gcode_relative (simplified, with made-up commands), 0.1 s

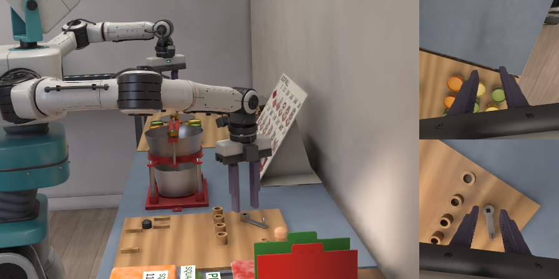R 543 -287 50, 0 1 -100, 98 20 0, 40. L 491 408 178, 1 0 -100, -98 -22 -1, 40. Base. Camera 150 -1562 571, 23 94 -26, 97 -25 -4

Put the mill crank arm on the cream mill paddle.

T1 G91 G1 X0.7 Y0.2 Z-5.2
